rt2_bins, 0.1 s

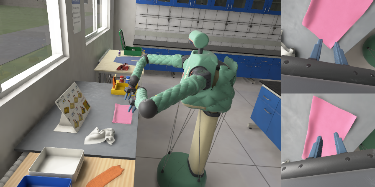R 652 -102 115, 29 2 -96, -76 -60 -24, 30. L 599 118 103, 39 2 -92, -85 -38 -37, 30. Base. Camera 543 1641 978, -1 -91 -42, -100 -2 8

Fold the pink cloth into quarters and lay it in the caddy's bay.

0 136 139 129 122 133 152 184 129 118 131 119 130 152 184 128 128 128
